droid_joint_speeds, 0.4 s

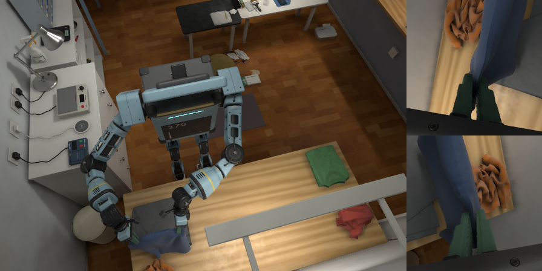R joints 55 51 -33 91 66 -76 -72, 570 -356 1040, 49 26 -83, 86 0 51, 8. L joints 87 -9 -83 60 53 -68 -21, 570 -154 1036, 50 -25 -83, -86 0 -52, 8. Torso joints 516. Base. Camera 763 -71 2414, -43 10 -90, 24 97 -1

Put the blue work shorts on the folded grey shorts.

[-0.37, 0.19, 0.08, 0.32, -0.05, 0.28, 0.11, 0.95, -0.13, 0.11, -0.13, 0.38, -0.27, -0.03, 0.33, 0.96, 0.000, 0.000, 0.000, 0.000]
